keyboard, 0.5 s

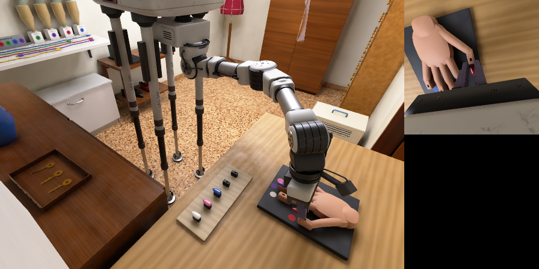R 271 487 299, 21 96 -16, -61 0 -79, 14. Base. Camera 1353, 1 62 78, 100 -2 0

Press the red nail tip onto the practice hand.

> d6 s4 x14
